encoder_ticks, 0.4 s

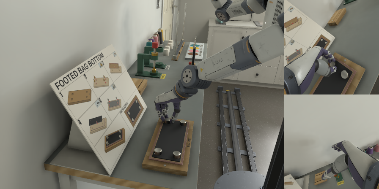R joints 40 64 3 116 -113 84 -91, 544 -362 459, 49 66 -57, 75 -65 -11, 96, tips 15 -12 123, 21 106 124, 4 106 125, -13 107 122, -28 104 102. L joints 94 56 -131 104 63 -18 26, 523 240 42, 0 0 -100, -77 64 0, 15, tips 16 -32 124, 24 -60 125, 7 -63 125, -10 -42 56, -22 -42 51. Torso joints 779. Base. Camera 576 1036 515, 5 -90 -43, -100 -6 2
2500,2775,2083,3371,766,3003,1015,96,15,-12,123,21,106,124,4,106,125,-13,107,122,-28,104,102,3116,2688,562,3231,2765,1846,2341,15,16,-32,124,24,-60,125,7,-63,125,-10,-42,56,-22,-42,51,779,0,0,2048

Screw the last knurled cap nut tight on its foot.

2502,2768,2083,3372,760,3007,1014,96,15,-12,123,21,106,124,4,106,125,-13,107,122,-28,104,102,3112,2675,567,3165,3246,1852,1756,0,13,-38,122,24,-58,124,7,-60,124,-10,-43,57,-22,-42,52,780,0,0,2048
